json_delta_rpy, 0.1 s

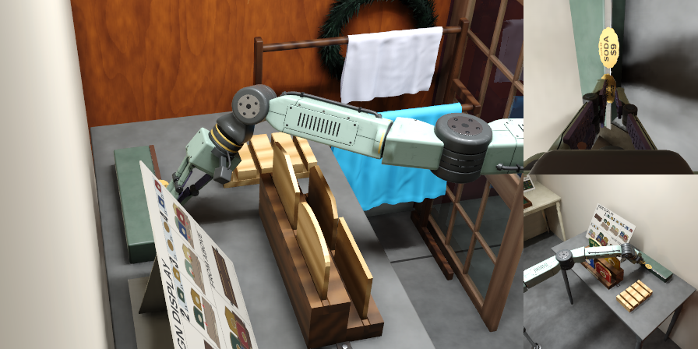R 1033 259 69, 53 32 -78, -67 -41 -62, 13. Base. Camera 563 1281 1006, 22 -76 -62, -95 -30 2

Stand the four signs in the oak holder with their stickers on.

{"arm": {"position": {"x": 0.0, "y": 0.5, "z": 0.5}}}
